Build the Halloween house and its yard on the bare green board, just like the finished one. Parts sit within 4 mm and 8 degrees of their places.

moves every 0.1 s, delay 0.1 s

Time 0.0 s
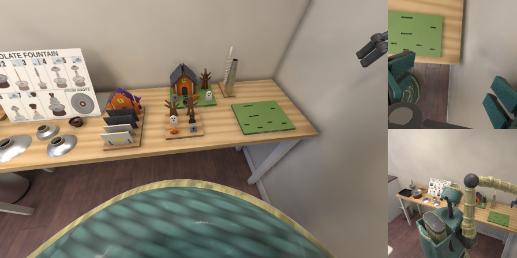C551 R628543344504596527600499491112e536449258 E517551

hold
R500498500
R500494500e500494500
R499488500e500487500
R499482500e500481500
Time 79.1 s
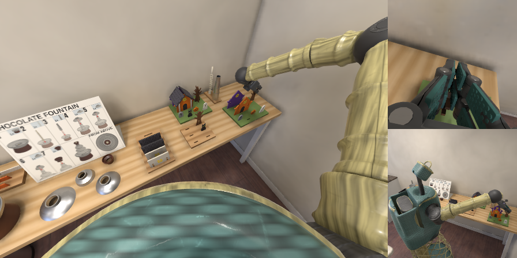C551 R606640449567564537549500413005e617532344 E499551

hold
hold
R500504499
R500507499
R500509500
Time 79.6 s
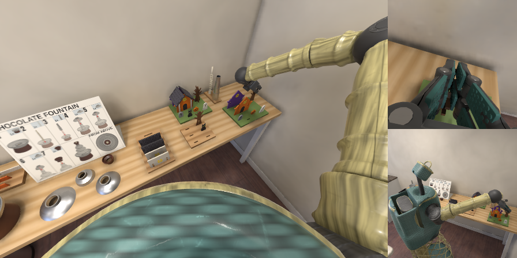C551 R606640449567564537549500413005e617532344 E499551

R499508500
R499507500
R500507500
R500505500
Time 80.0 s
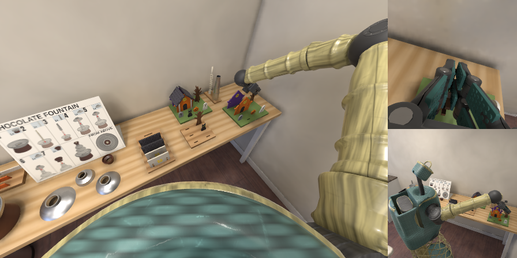C551 R606644449567564537549500413005e616534345 E499551

R500503499
hold
hold
R500502500
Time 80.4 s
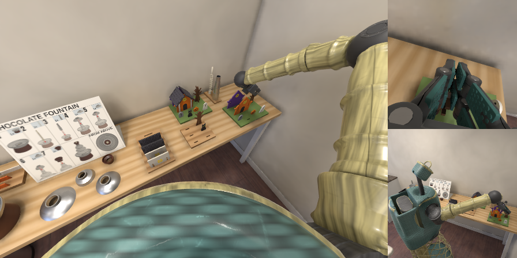C551 R606645449568563538549500413005e616535346 E499551

hold
R500502500499500501530
hold
hold
hold
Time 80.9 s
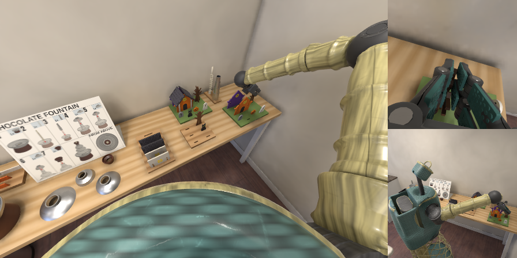C551 R606646449567564537549499413018e616535346 E499551

hold
hold
R499498500
R499490500
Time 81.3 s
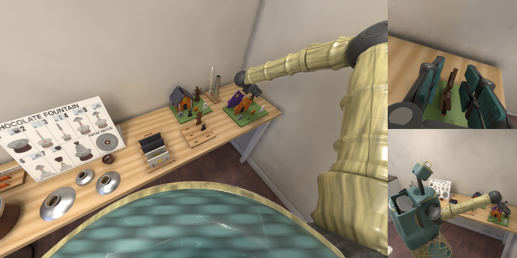C551 R606646449567564537549500413036e617535346 E499551

R499479499
R495466496
R489459492500500501500
R478460485499500503500
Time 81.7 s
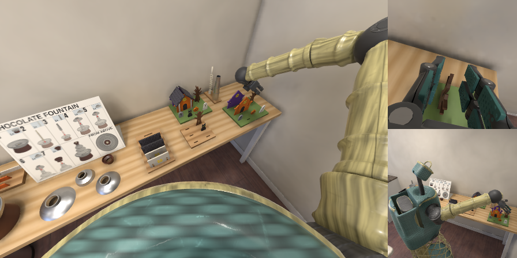C551 R605637449567565537549500413036e618530343 E499551

R468468477497500504500
R460479472496500505500
R456489469496500506500
R455497468496500507500
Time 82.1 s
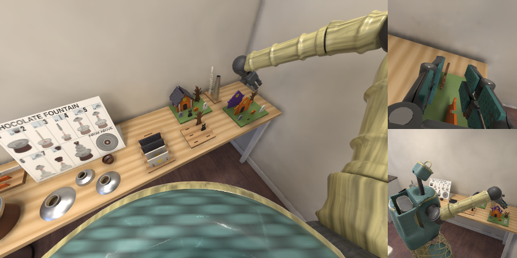C551 R593624440563569535549500413036e619520338 E499551

R455502468496501507500
R455505468495501507500
R454506468495500507500
R454505468496500507500
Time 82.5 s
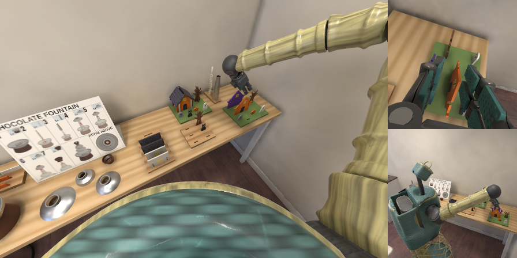C551 R574623426556577531549500413036e617517337 E499551

R455505467496500507500
R455505467495500507500
R454506468495500507500
R454506468496501507500
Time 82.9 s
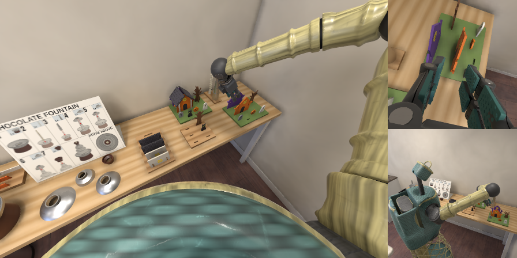C551 R554625412547584527549500413036e613515339 E499551

R454506468496501508500
R454505467495500508500
R454505467495500507500e487506510
R454505467496500507500e486506510
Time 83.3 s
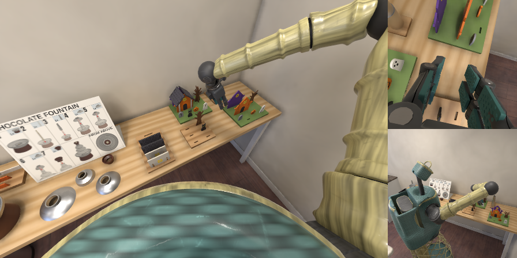C551 R535627398538590522549500413036e607515342 E499551

R454506468496500507500
R454506468495500507500
R454505468495500508500
R454505467496500508500
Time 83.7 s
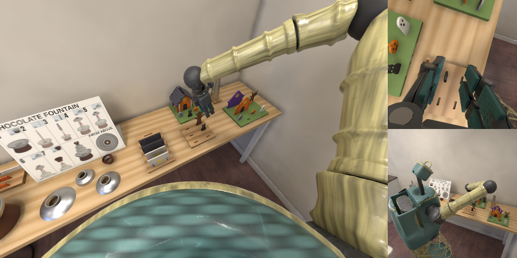C551 R515629385530594516549500413036e600517346 E499551

R455506467496500507500
R454506467496500507500e479510512
R454505468495500508500
R455505468495500508500
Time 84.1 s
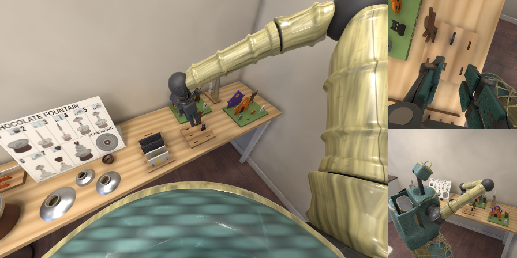C551 R496631371520597511549500413036e590519351 E499551

R454505467496500507500
R453505468496500507500
R454506468496501507500e472512511
R455507468496500507500e472514511
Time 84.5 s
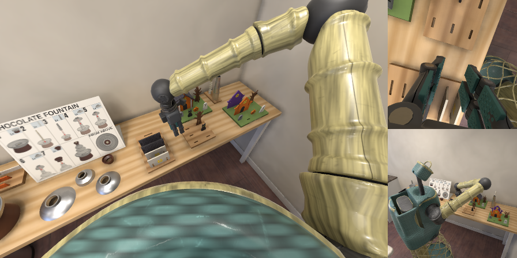C551 R476633357510599505549500413036e578522355 E499551

R456508468496500506500e468513510
R459510470497500505500e465512508
R463513474e465511507
R476515483
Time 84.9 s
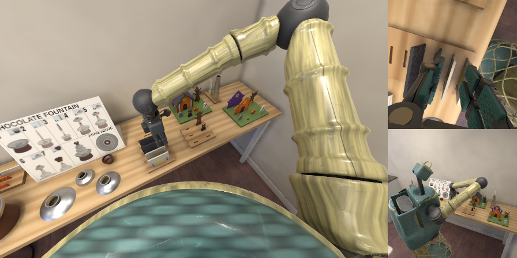C551 R458636343502600501549500413036e564527359 E499551

R488515492
R496509498
R499503499
R500500499500500501500
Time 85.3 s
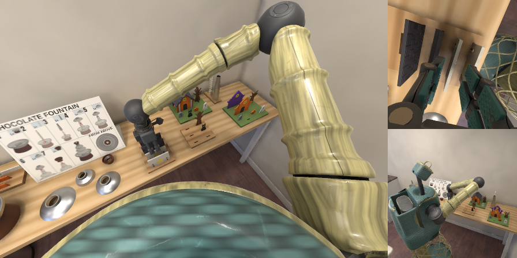C551 R451642339501600500549500413036e555530361 E499551

hold
R500501501500500500486
R500507501
R500515501
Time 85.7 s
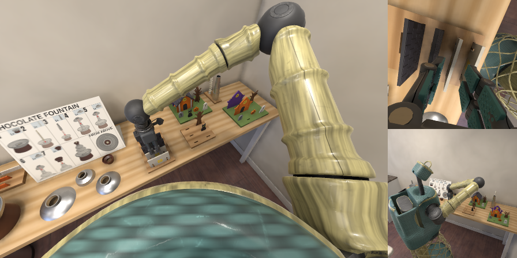C551 R451642339500600500549500413033e556530361 E499551

R500520500
R501522500
R500518500
R500512500
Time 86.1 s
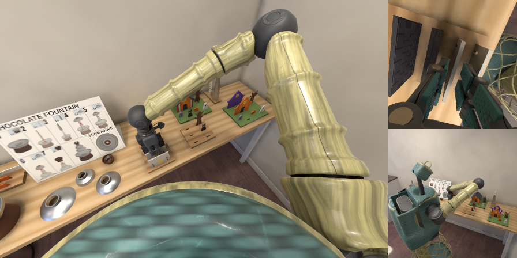C551 R451650339500600500549500413022e554535362 E499551

R500506500
R500502500
hold
hold
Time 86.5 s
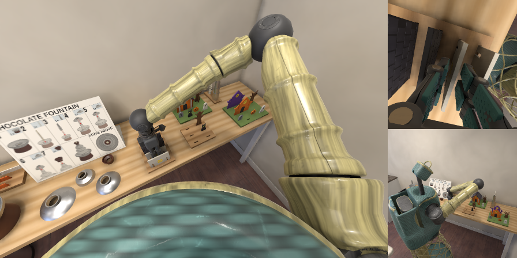C551 R451653339500600500549500413022e553537363 E499551

R500500500500500500478
hold
hold
hold
hold
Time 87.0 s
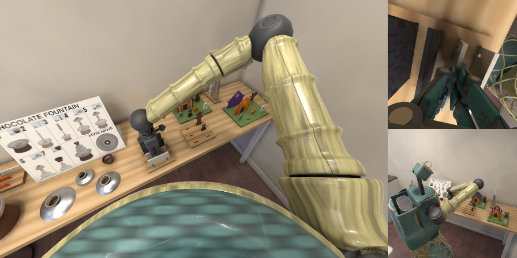C551 R451654339500600500549500413005e553537363 E499551

hold
R500494499
R500485499
R504475503500499500500
R512467508500498500500
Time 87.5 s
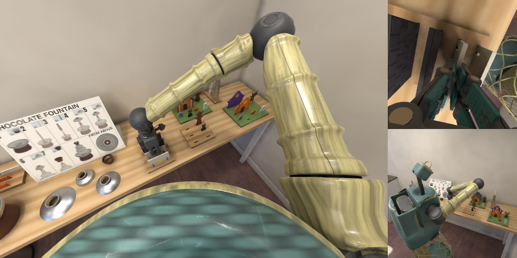C551 R451651339500600500549500413005e554535362 E499551

R521464516500495500500e536484493
R531469522499492500500
R538476528499489500500
R541481530500486500500
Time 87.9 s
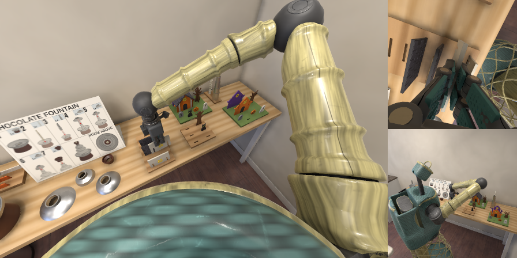C551 R460636345500600500555500417005e568528359 E499551

R542486530500485499500
R542489530500486499500
R542490531500486500500e546505488
R542490531501485500500e545507487
